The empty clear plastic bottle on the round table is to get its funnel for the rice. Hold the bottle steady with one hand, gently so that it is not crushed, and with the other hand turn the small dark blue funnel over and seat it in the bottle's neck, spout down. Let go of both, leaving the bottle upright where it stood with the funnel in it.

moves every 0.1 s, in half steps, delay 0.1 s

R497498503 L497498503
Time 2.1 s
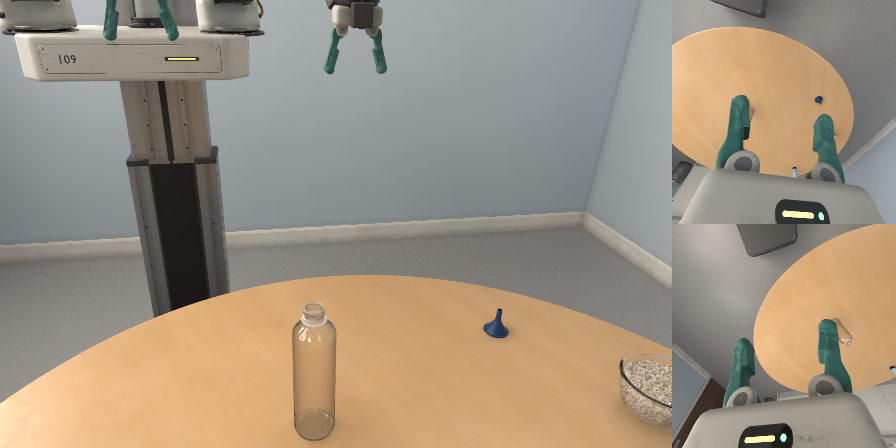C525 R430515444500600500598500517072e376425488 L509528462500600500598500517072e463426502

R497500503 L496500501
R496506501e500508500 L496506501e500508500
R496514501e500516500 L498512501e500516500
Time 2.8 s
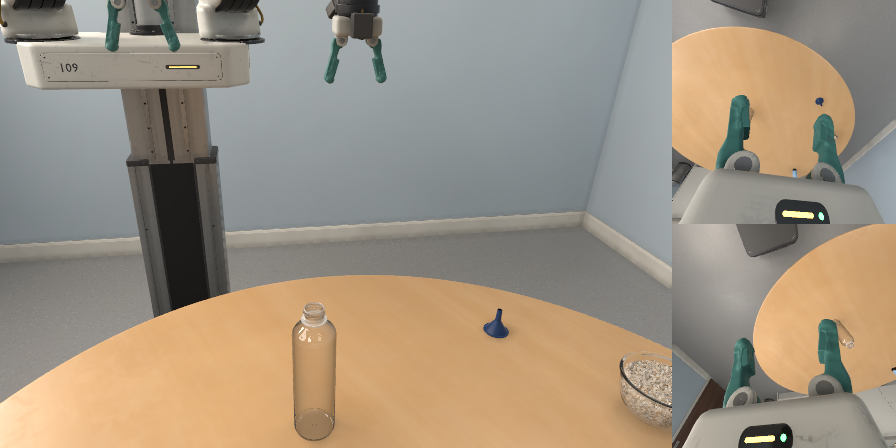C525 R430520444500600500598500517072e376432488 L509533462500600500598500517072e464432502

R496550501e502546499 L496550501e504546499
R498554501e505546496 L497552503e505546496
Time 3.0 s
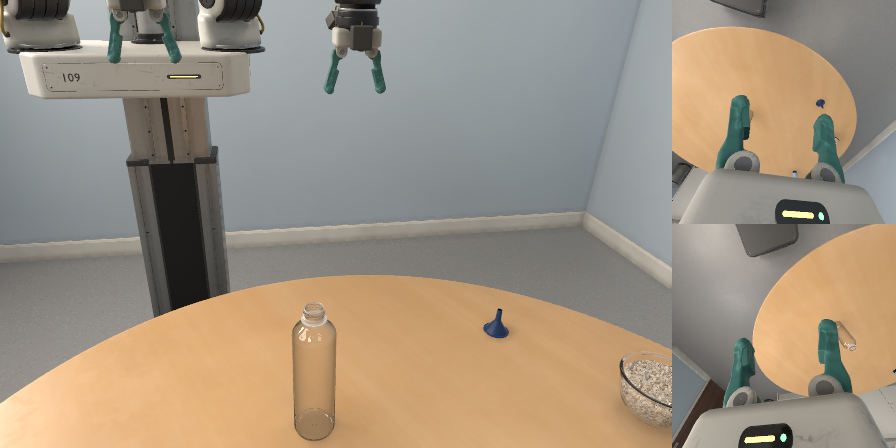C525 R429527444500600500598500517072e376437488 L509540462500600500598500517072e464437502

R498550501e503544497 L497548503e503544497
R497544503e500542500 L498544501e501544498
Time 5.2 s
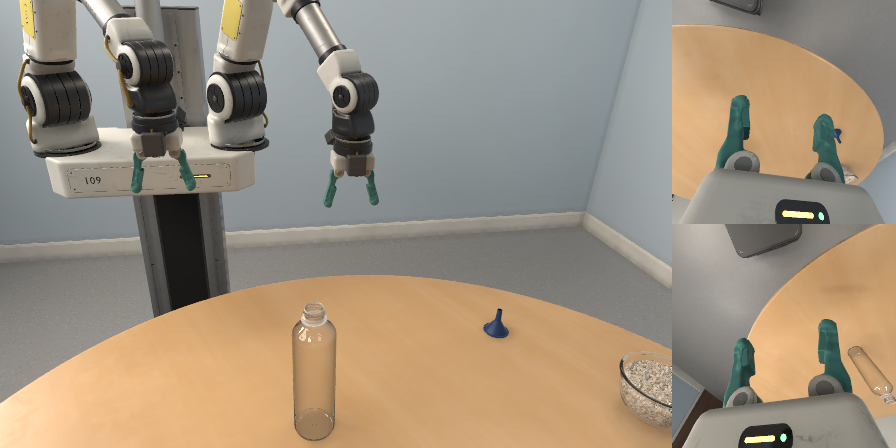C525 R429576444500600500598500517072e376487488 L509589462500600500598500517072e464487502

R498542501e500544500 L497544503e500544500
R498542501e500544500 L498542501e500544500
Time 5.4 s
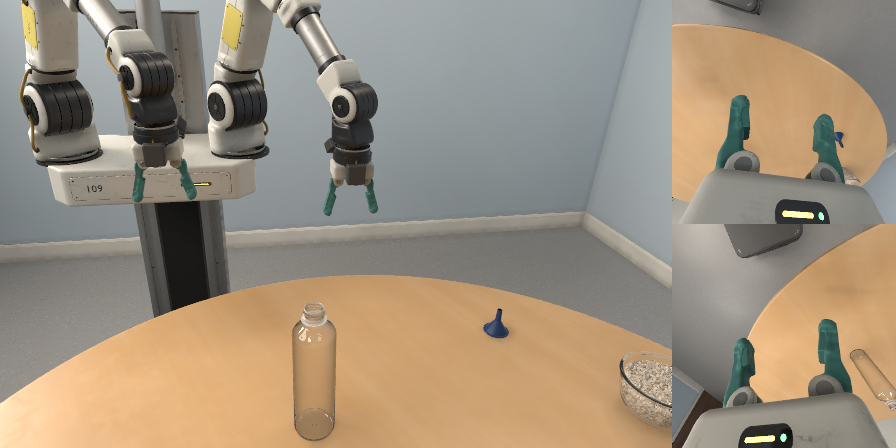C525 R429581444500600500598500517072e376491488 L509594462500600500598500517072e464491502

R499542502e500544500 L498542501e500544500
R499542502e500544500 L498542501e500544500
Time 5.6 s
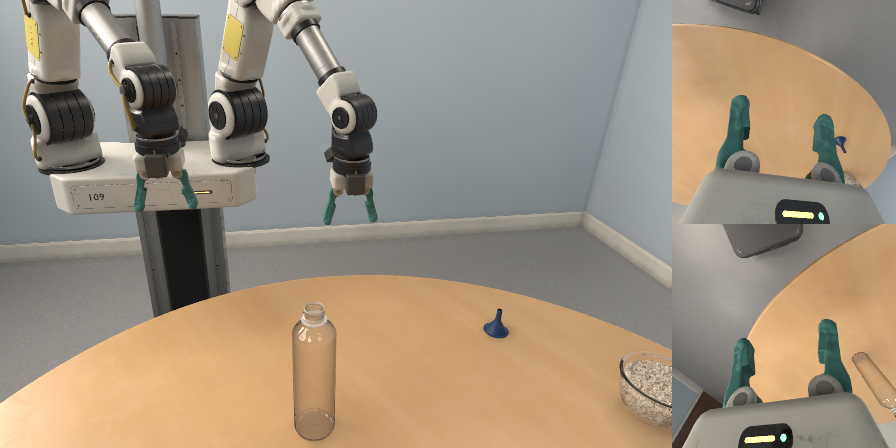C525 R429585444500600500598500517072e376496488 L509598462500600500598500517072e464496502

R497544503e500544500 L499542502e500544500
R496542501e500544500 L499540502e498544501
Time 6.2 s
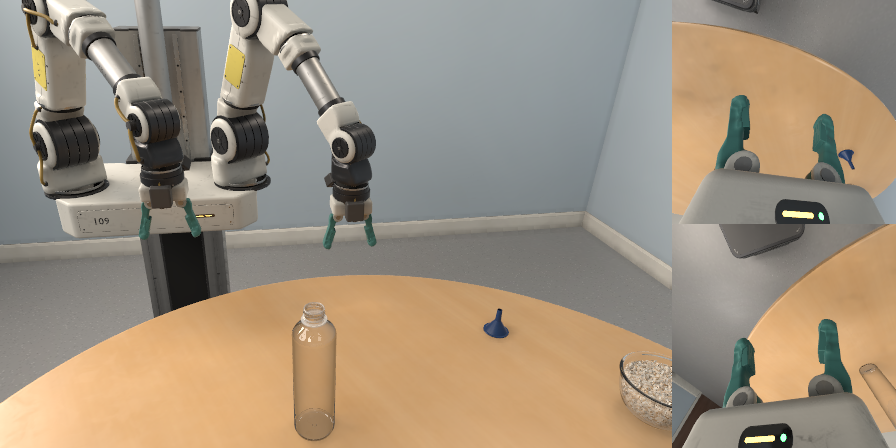C525 R429597444500600500598500517072e376509488 L509611462500600500598500517072e463509502

R498510501e500512500 L498510501e500512500
hold
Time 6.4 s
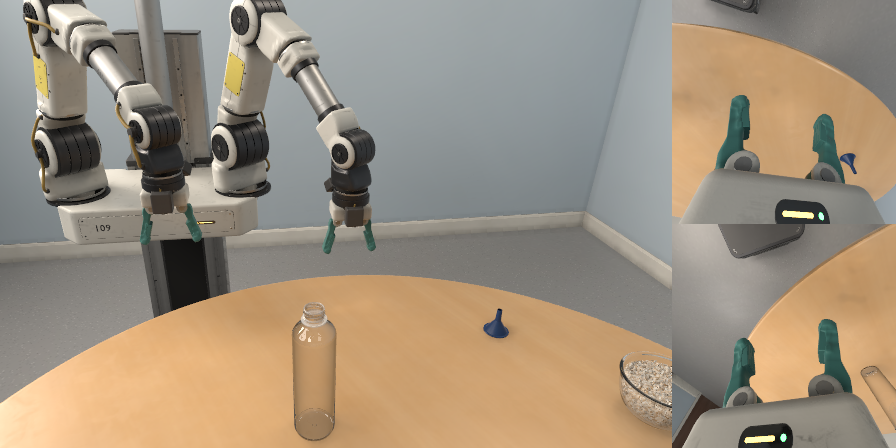C525 R430599444500600500598500517072e376510488 L509612462500600500598500517072e463511502

hold
R497500503
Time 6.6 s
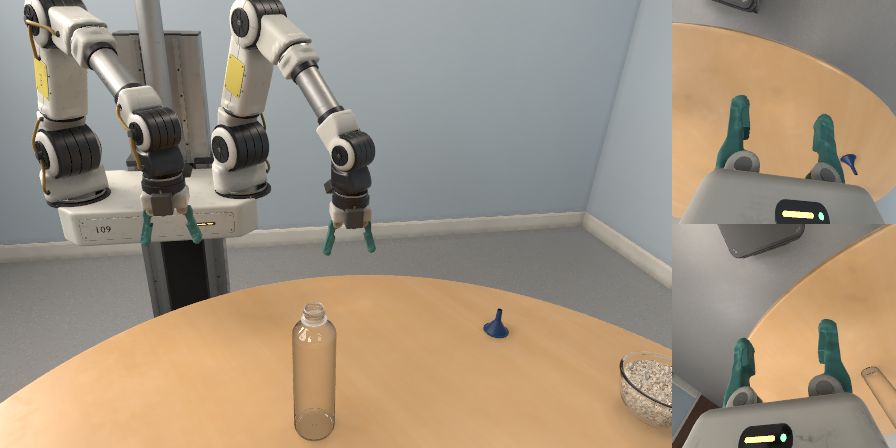C525 R429599444500600500598500517072e376510488 L509613462500600500598500517072e463510502

hold
hold
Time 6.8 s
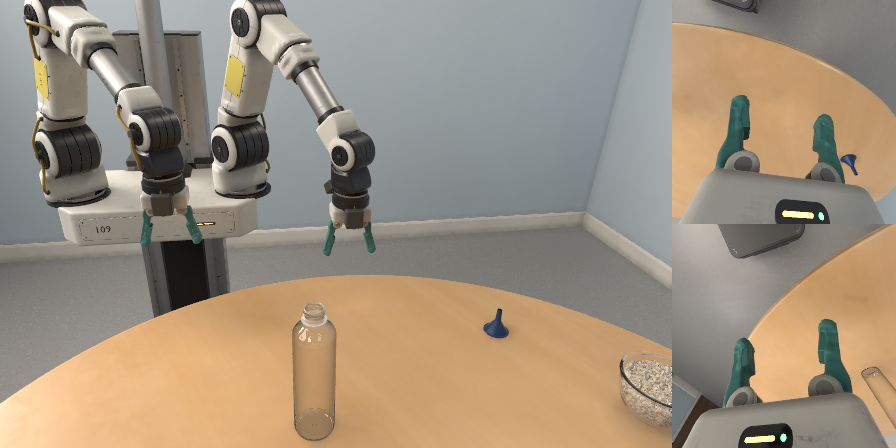C525 R429599444500600500598500517072e376510488 L509613462500600500598500517072e463510502

R506502490493496498500 L504498499496486499500
R513504480486490495500 L511498495489470497500
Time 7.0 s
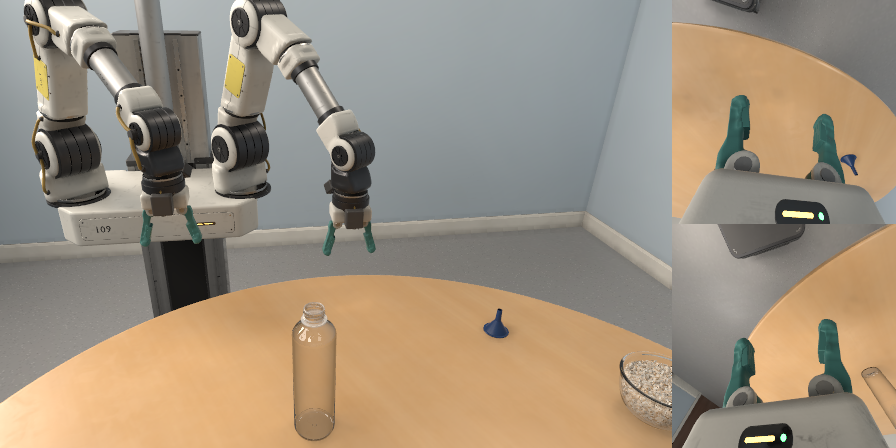C525 R430600443500600499598500518072e376510488 L509613462500600499598500521072e464510502

R524504467478484494500 L518500491481454499500
R530506459471480493500 L522500490477442500500
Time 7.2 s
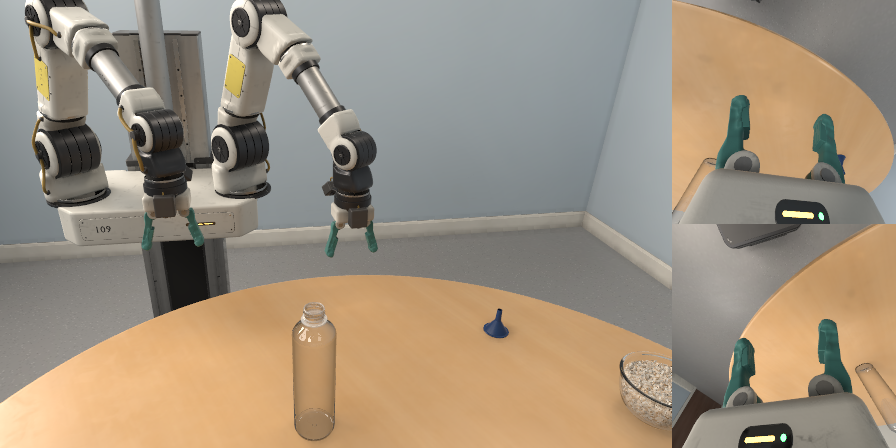C525 R433600438503599489597500525072e377511487 L512613461501600491591502541072e464510503

R534508451468478490500 L524500489476436502500
R536506449466478489500 L524498487474434505496
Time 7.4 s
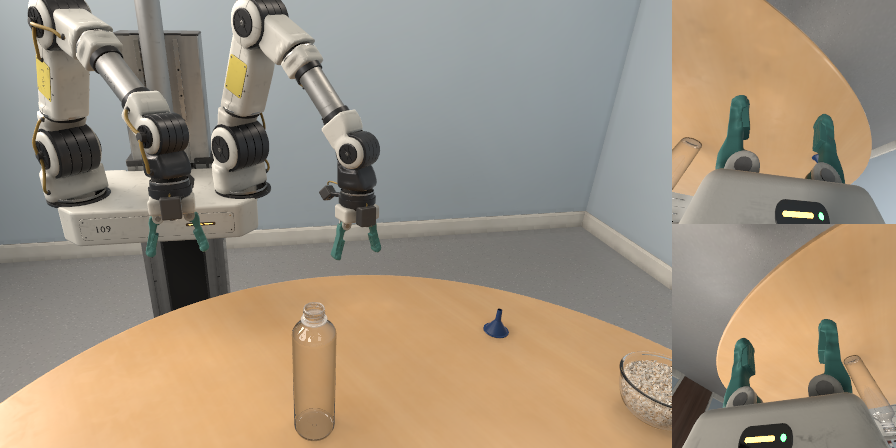C525 R437601433508597479594500533072e379511487 L514613459503599483579508560072e464511503

R536506449465478487500 L524498487473434507500
R536506451467478484500 L524498489471436508500
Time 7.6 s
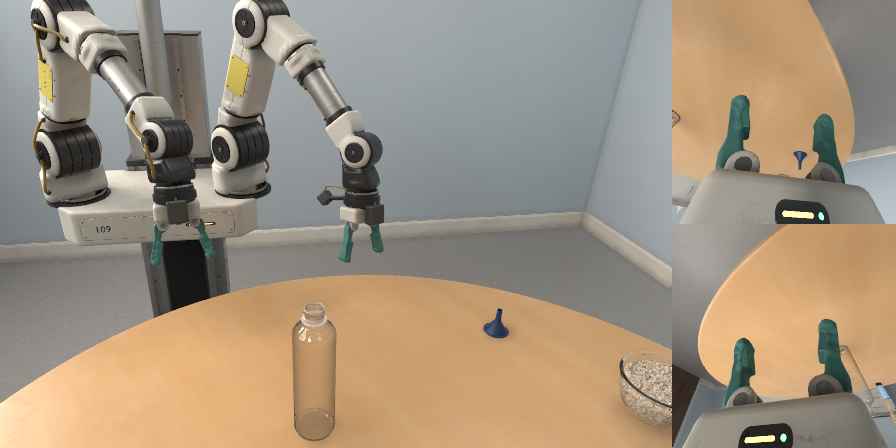C525 R440602429512595471592500538072e380512486 L516613458505597477567514573068e465511503

R538506450469476484500 L526498489470438512500
R540504450468476482500 L526498489471438514500
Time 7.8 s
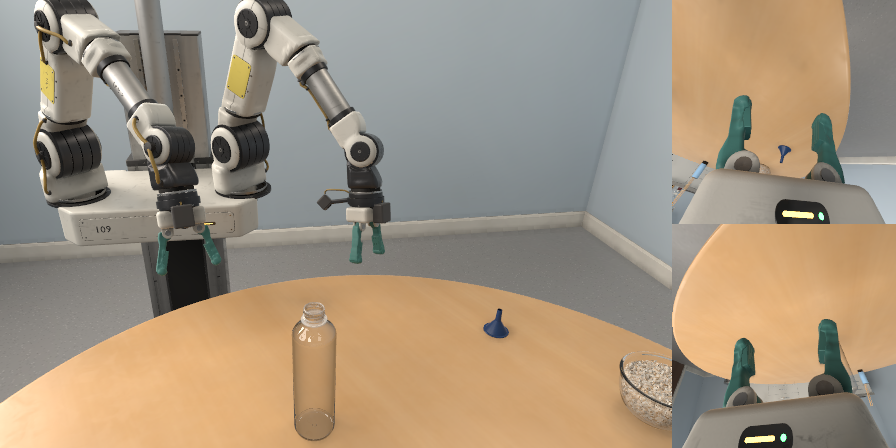C525 R445603422522589460588500548072e382513485 L520613456507594466543527586068e466511504

R542504447468478482500 L528500488471438516500
R542506447469478479500 L530498488470440519500
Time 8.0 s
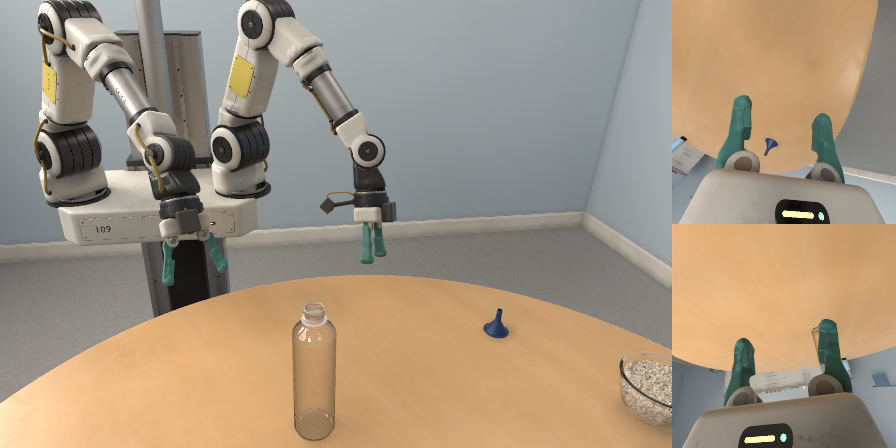C525 R450604417530583453584500554072e385514484 L523613455510591459522538590068e468511504

R541506445469478479500 L534498489468442521497
R543506445471476477500 L539498489467442523500
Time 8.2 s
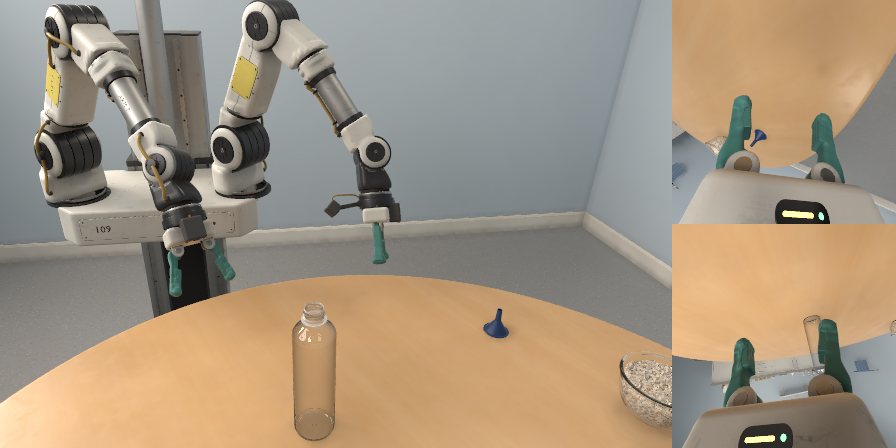C525 R453605413537577449581500559072e389516482 L526613454511588453505546589068e470512504

R545504444473476476500 L542496488466444526500
R544504442473476476500 L545496490466444526500
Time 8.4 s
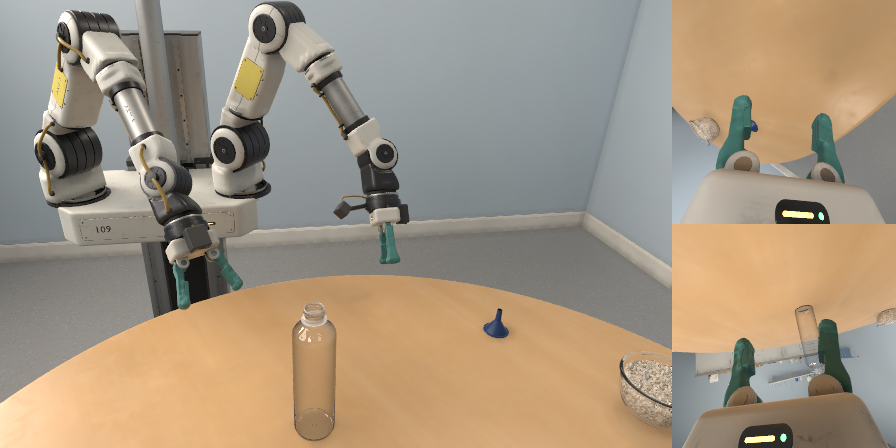C525 R459606405550567445574500567072e394520482 L532613453514582444477558579065e474514504

R544502442472476474500 L549496489466446528500
R547504444474478474500 L553496490465448530500
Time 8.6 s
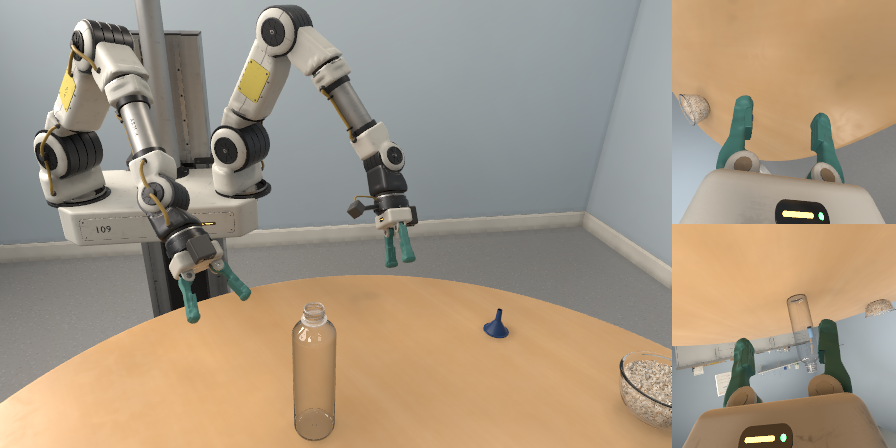C525 R464606399560557444568500573072e400525480 L537613451518577438457562565065e477515504

R549504443476478473500 L558496491463452533500
R549506445478478471500 L564496493462452535496
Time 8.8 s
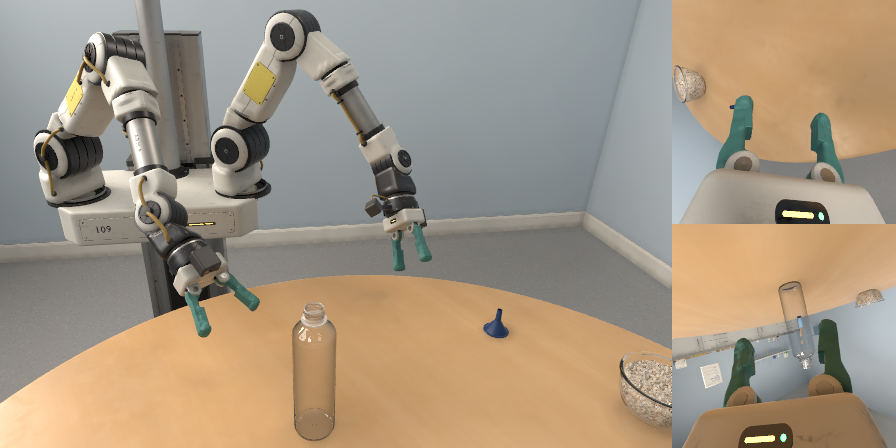C525 R469607393569547445562500578072e404530476 L544613450520571432439563548062e482518504

R548506450479478470500 L568496492461454538500
R549506458482480472500 L568496492461456538500
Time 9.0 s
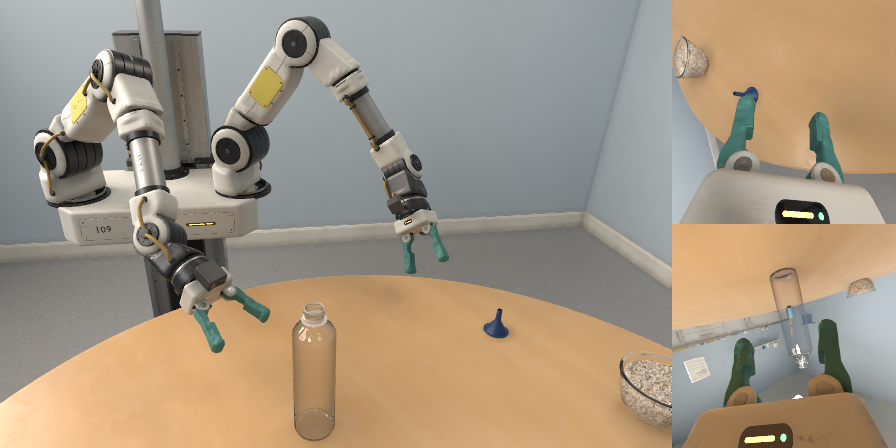C525 R475608388577536448556500583072e408537471 L551613449522564426424558528061e487521504

R540504471485484477500 L568498492459458538500
R529504484489488484500 L566498490459460540500
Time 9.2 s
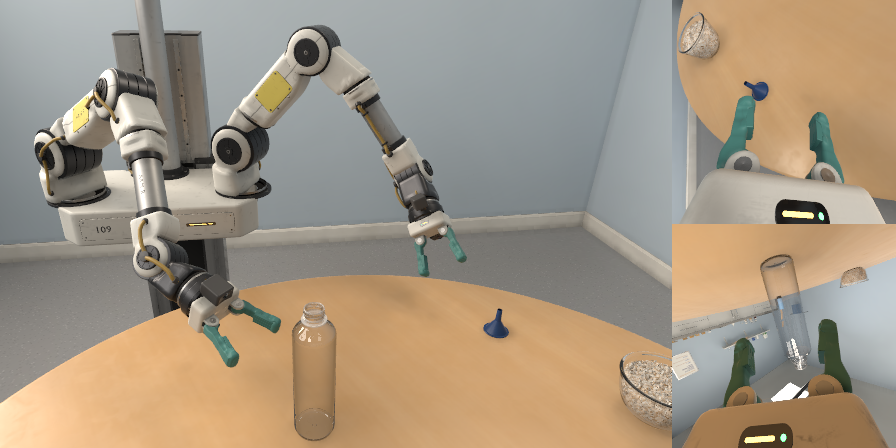C525 R478609386581530450553499585072e409544467 L556613449524559423416552513061e492525504

R514500492 L565502487458462543500e553550519
R504498499497498497500 L559506482458464543497e556556532
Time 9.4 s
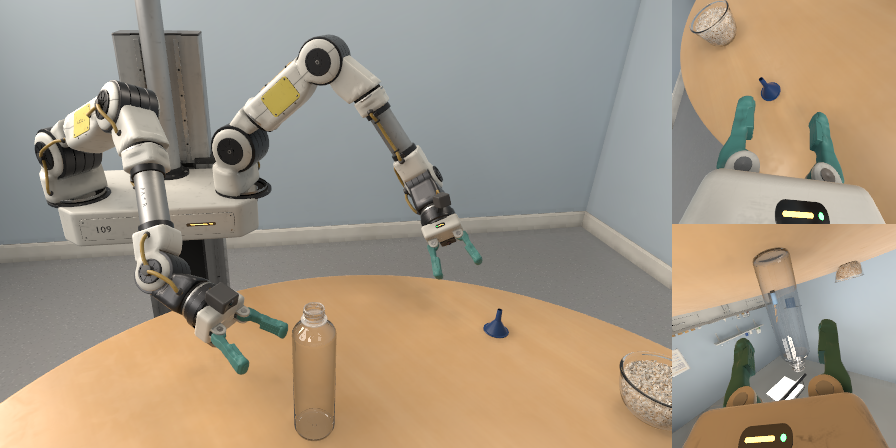C525 R480609385583526452550500586072e410546465 L563614447527551418408539494061e497530506

L547516473458468543500e554562537
L534522466461472540500e549566528
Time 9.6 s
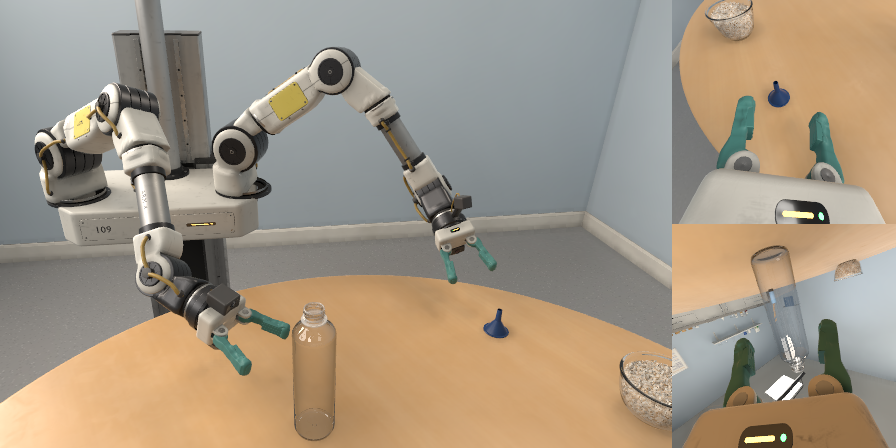C525 R480609385584526451550500586072e410546466 L570616444530542414405518476059e503536509

L522522467467478532500
L512516474477486523500
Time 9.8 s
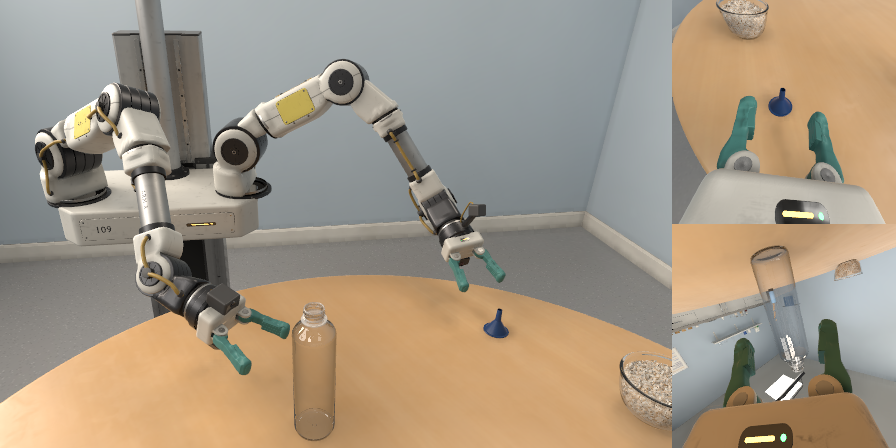C525 R480609385584526451550500586072e410547465 L572619440532536412405504468058e507542511

L502508485487492512500
L498502494495498504500
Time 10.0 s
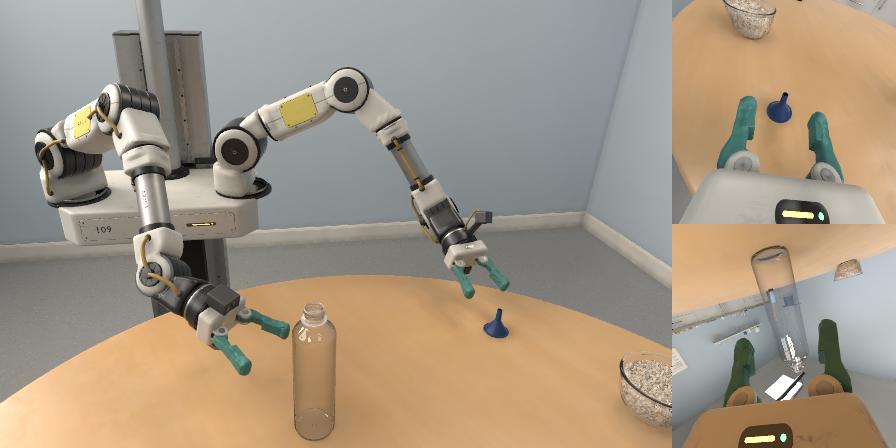C525 R480609385584526451550500586072e410547465 L572620439532534412406500466058e508544511

hold
hold
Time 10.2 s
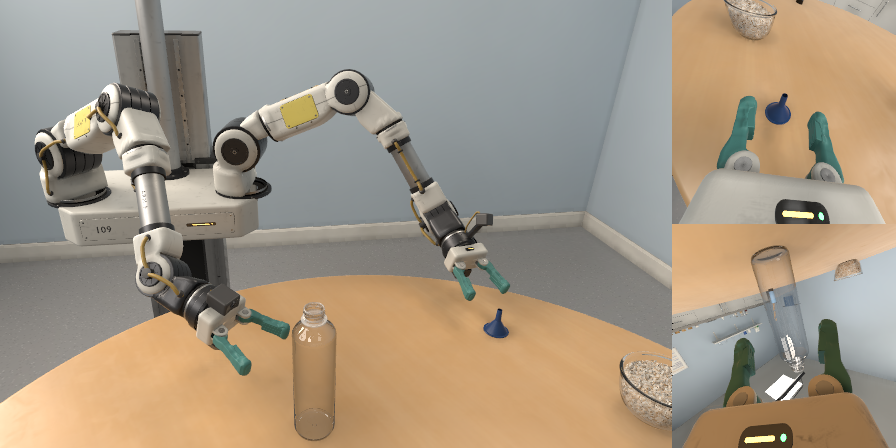C525 R480609385584526451550500586072e410547465 L572620439532534412406500466058e508545511

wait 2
L496496501
R496496501 L494494502
hold
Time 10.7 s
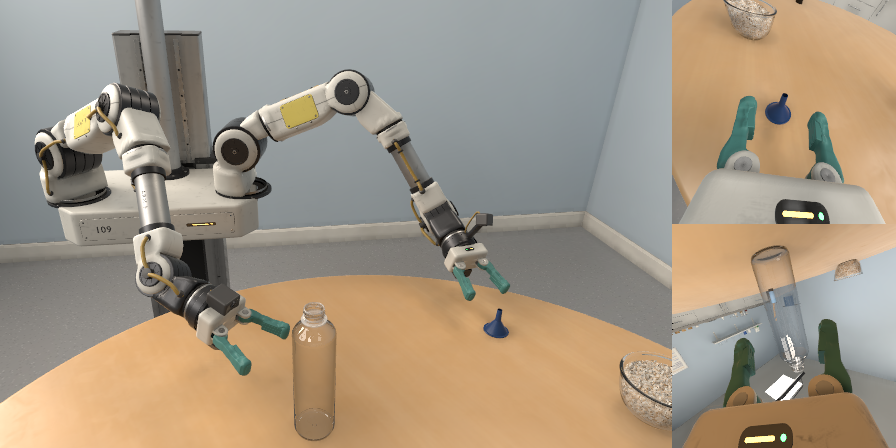C525 R480609385584526451550500586072e410546465 L572619439532534412406500466058e508544511

hold
hold
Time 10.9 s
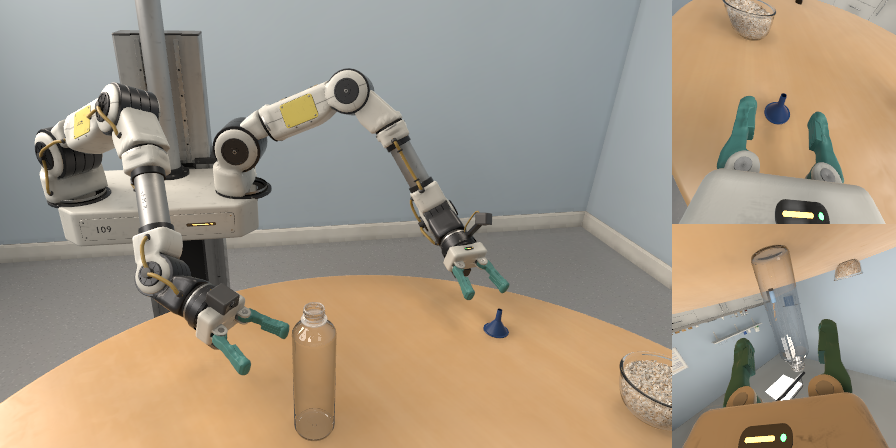C525 R480609385584526451550500586072e410546465 L572619439532534412406500466058e508544511

R511498495 L501500496500500500494
R527498484 L501504489500500500484
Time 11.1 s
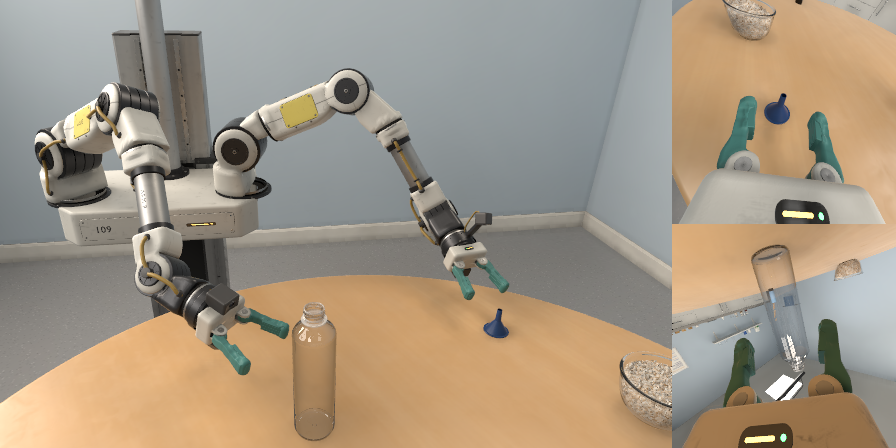C525 R482609384584526452550500587072e410547465 L572620438532534412406500466058e508544511

R539500477 L504508484
R545498473 L505510480500500500476
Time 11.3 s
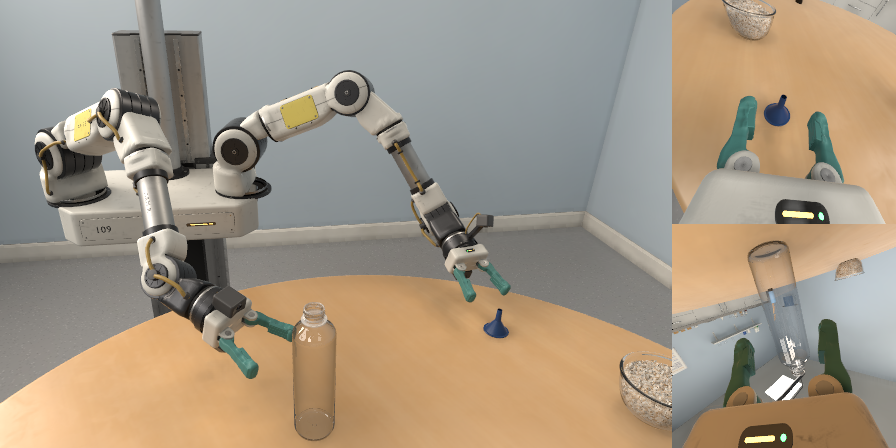C525 R486609381584526452550500587072e410551463 L573621436532534412406500466036e509546510

R545498475 L507512479
R543498476 L507510479
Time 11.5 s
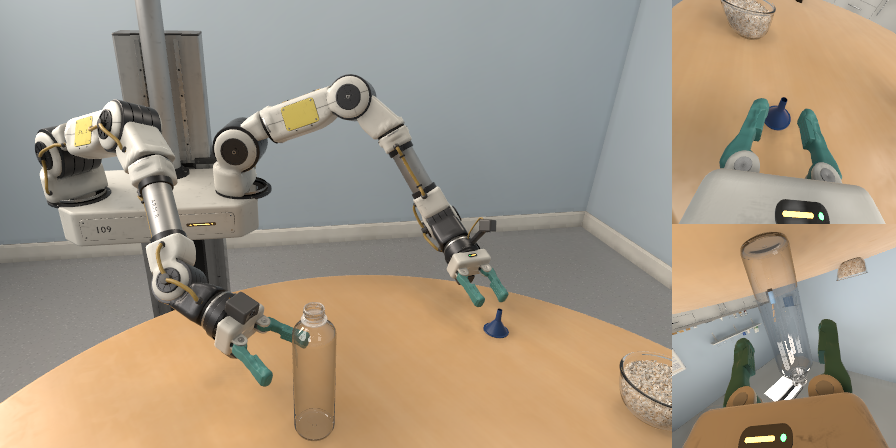C525 R491609378584526452550500587072e411555461 L574622434532534412406500466034e509548508

R538498479 L505508482
R533498483 L504504482
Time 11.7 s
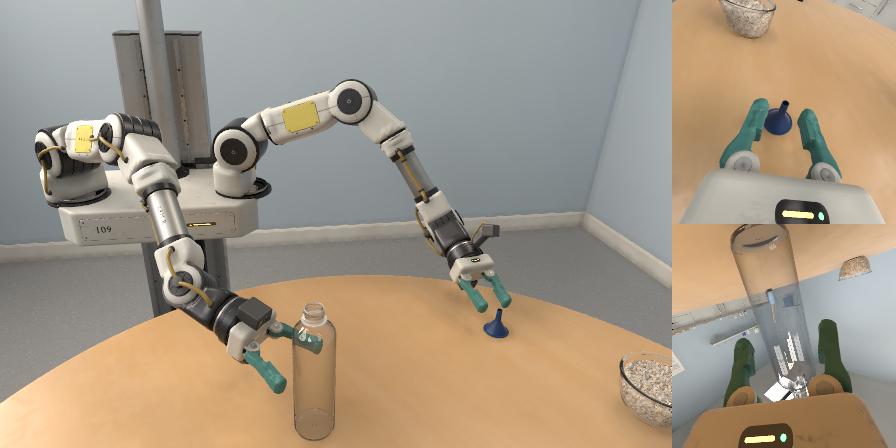C525 R495609376584526452550500587072e411560459 L575623432532534412406500466034e510550507

R527496484 L505502486
R522496488 L503500489
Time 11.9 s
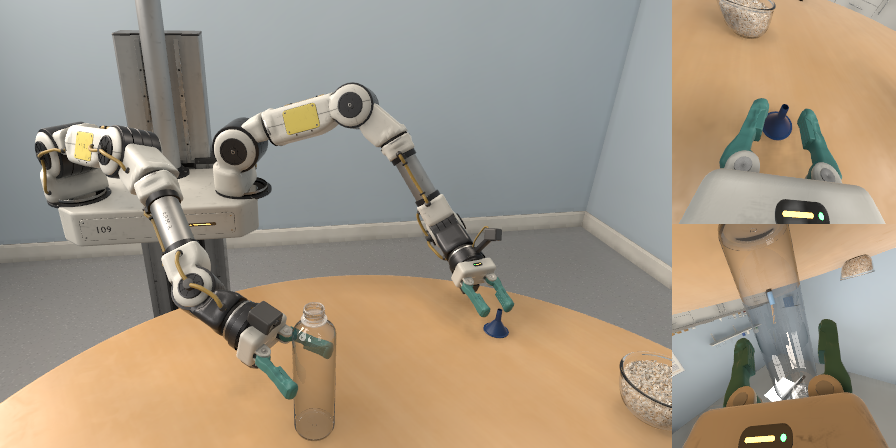C525 R498609374584526452550500587072e411565457 L575624431532534412406500466034e510551506

hold
L498498499
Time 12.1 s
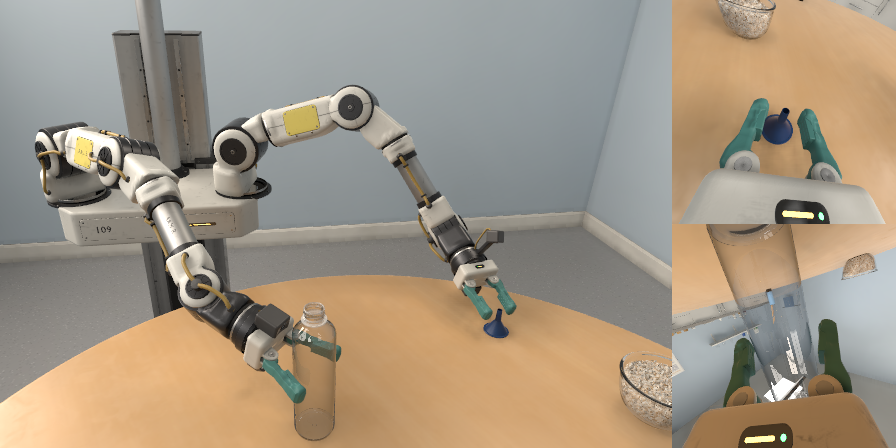C525 R499609373583526452550500587072e410568456 L576624430532534412406500466034e510552506

R499496502
L498496501500500500474
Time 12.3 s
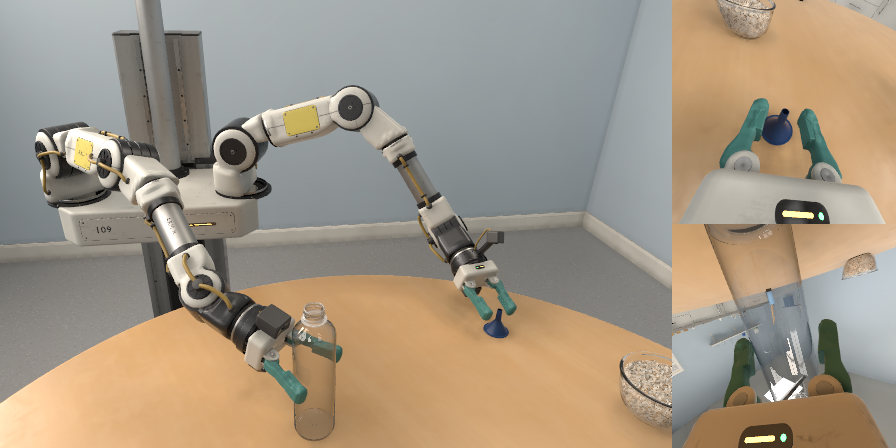C525 R499609373584526452550500587072e410568456 L576624430532534412406500466034e510552506

hold
hold
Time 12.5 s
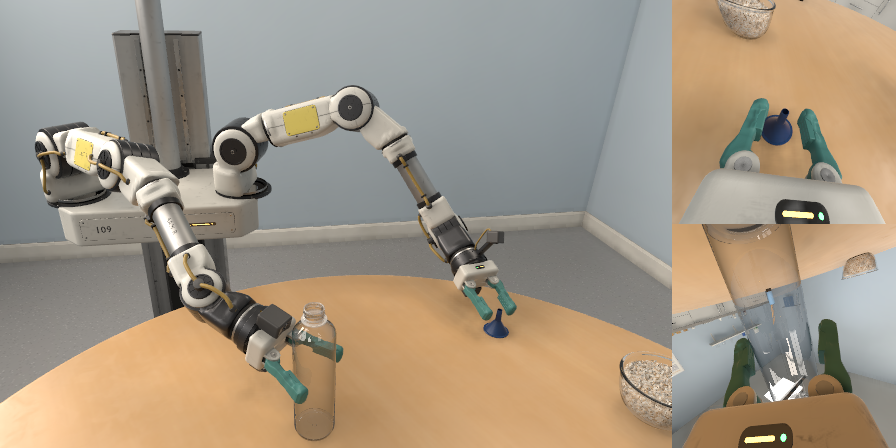C525 R499609373583526451550500586072e410568456 L576624430532534412406500466026e510552506

hold
hold
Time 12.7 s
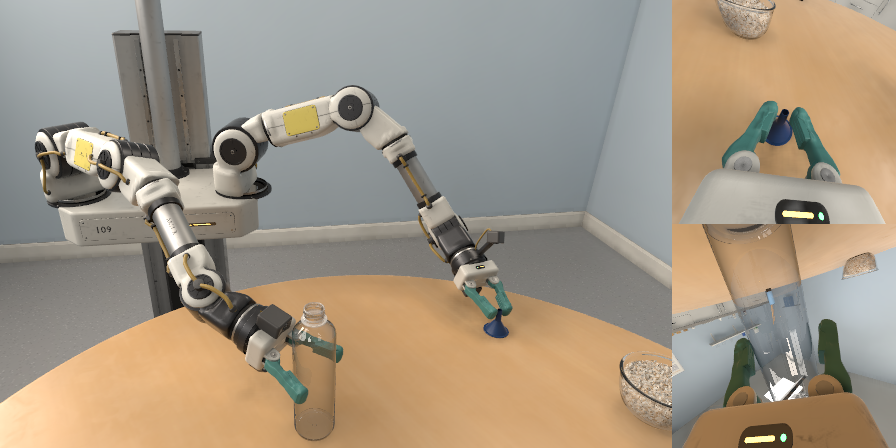C525 R499609373584526451550500586072e410568456 L576624430532534412406500466008e510552506

L499498502500500500497
hold
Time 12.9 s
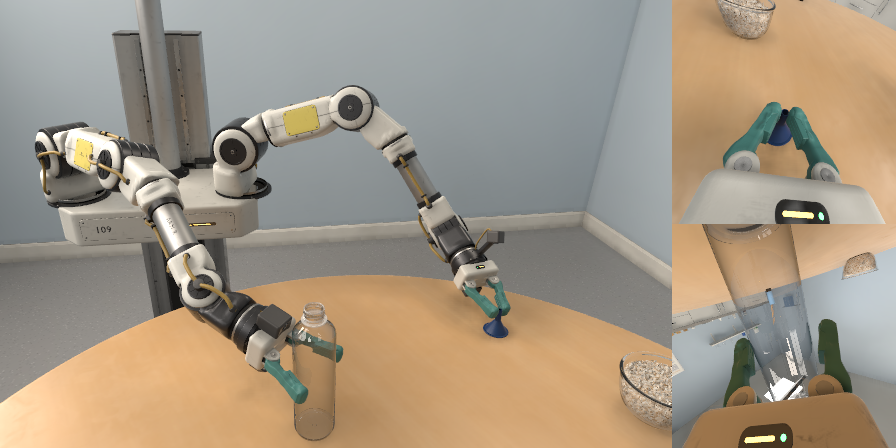C525 R499609373584526451550500586072e410568456 L576624430532534412406500466007e510552506

hold
R497498503
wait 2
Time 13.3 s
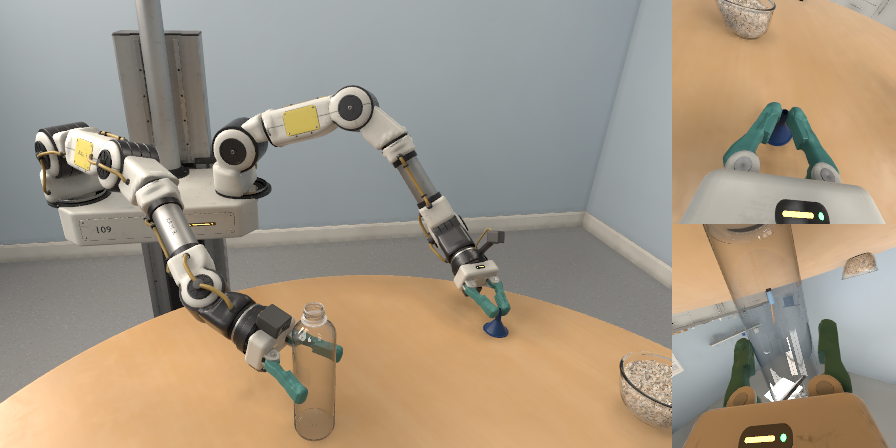C525 R499609373584526451550500586072e410568456 L576624430532534412406500466007e510552506

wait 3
R497498503
hold
hold
R497496503500500500484 L496482501507504488500
L494468500516510475500
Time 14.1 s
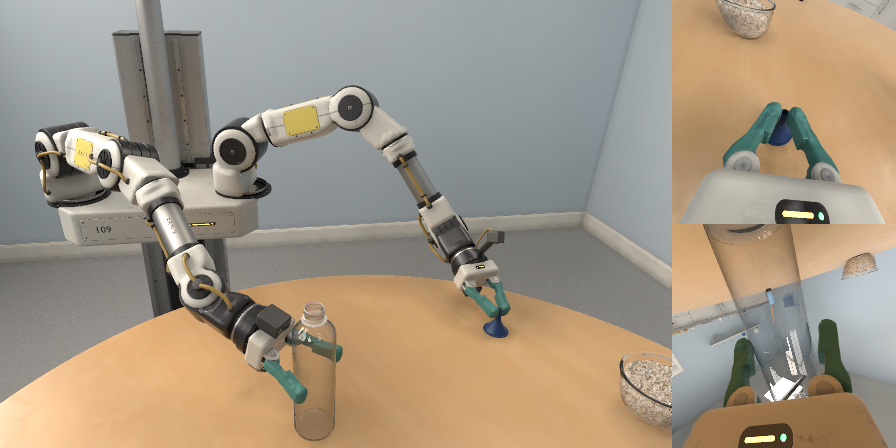C525 R499609373584526451550500586072e410568456 L576624430532534412406501466007e510551506

L491464496526520460500
R497498503 L488472495535526447500
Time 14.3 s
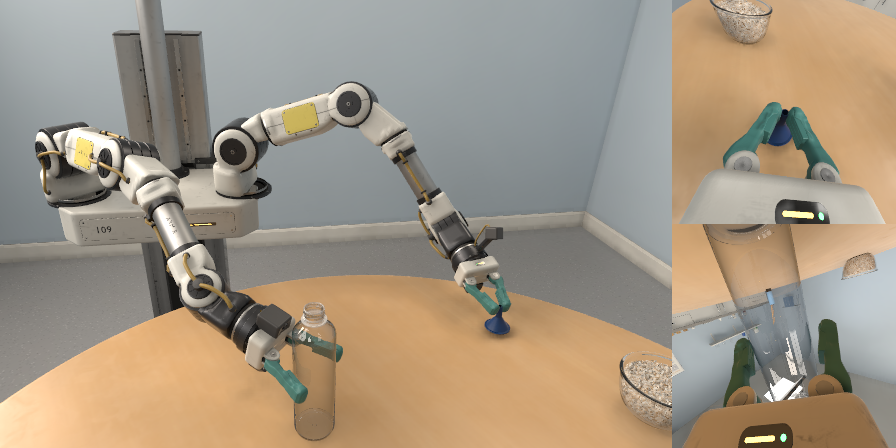C525 R499609373584526452550500587072e410568457 L575620430532537413405513471007e508547505

L488482495540532440500
L489490497540534440500
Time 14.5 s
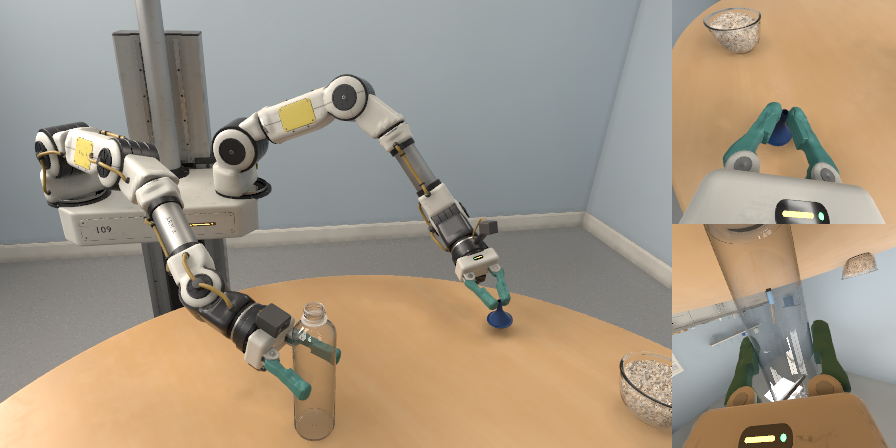C525 R499609373584526451550500586057e410568457 L574618429531544415410541488007e506544503

L489496497540538440500
L489498497538538442500
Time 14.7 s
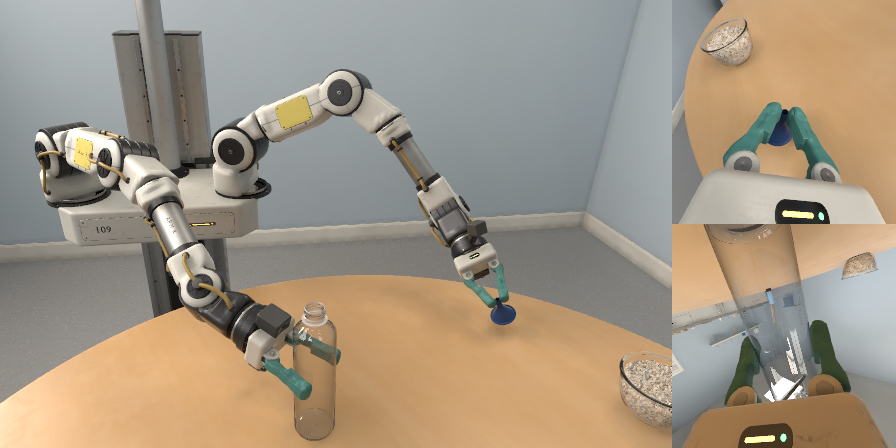C525 R499609373584526451550500586056e410568457 L573618428530547417417556502007e505542501

L488498495538542442500
L489500497538542442500
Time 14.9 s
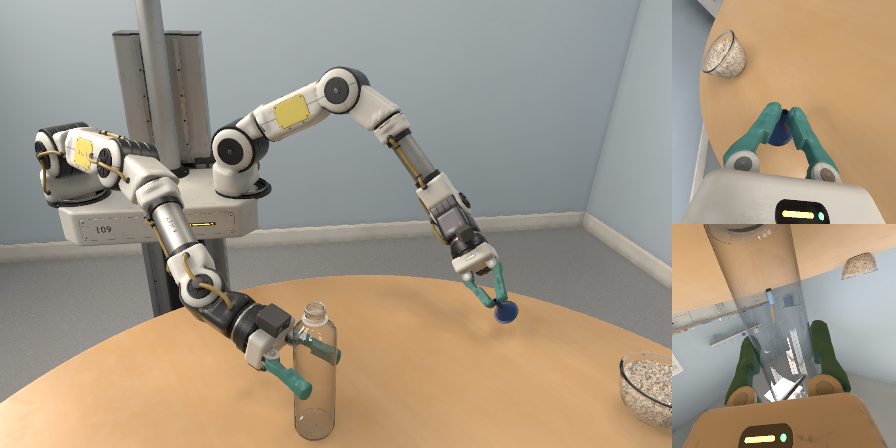C525 R499609373583526451550500586056e410568457 L572618428529552420432570521007e504541500

L489500497539544444500
L489502497539546446500
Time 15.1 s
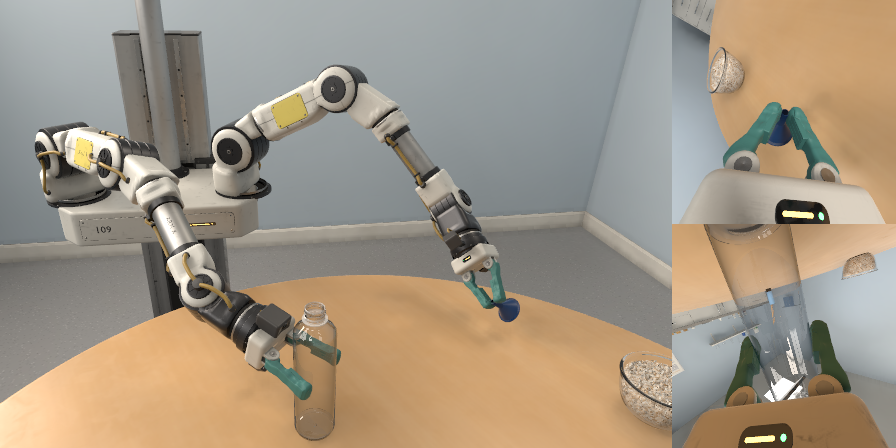C525 R499609373583526451550500586056e410568457 L571618427528557423453578540007e502539498

L489504497537548446500
L487504497536550449500
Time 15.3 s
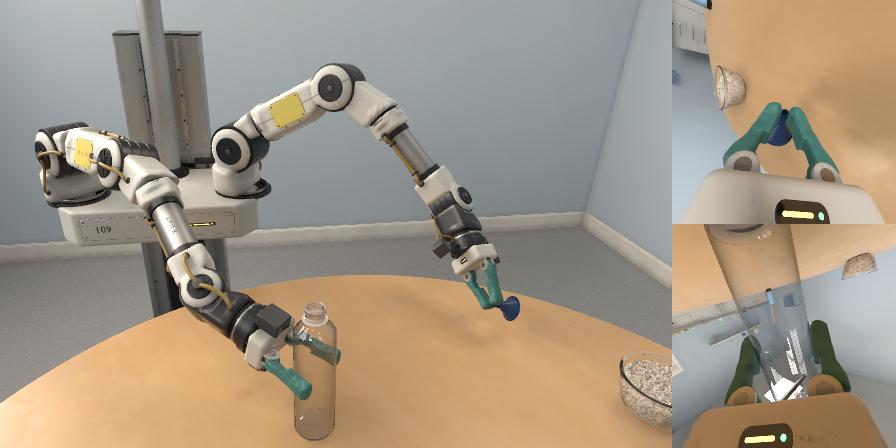C525 R499609374583526451550500586056e410568457 L570618427527562426477578557007e501539496

L487504497536552451500
L489504497536554451500
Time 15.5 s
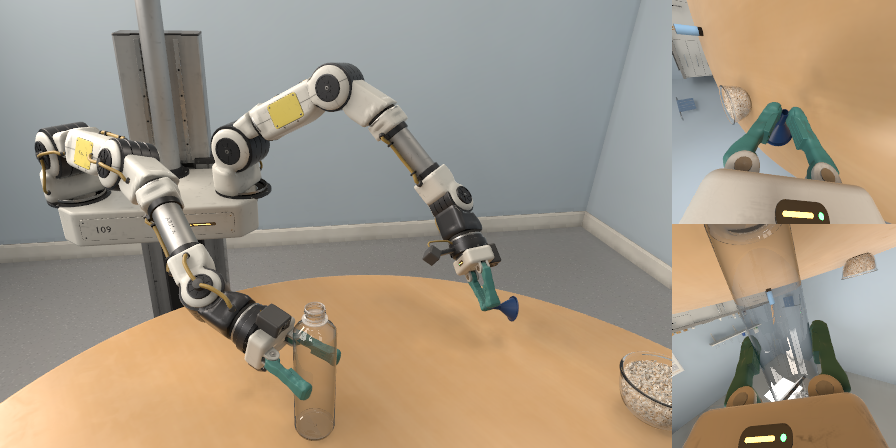C525 R499609374583526451550500586056e410568457 L569619427525567431509570571007e500538494

L489506497535556453500
L489506499535556455500
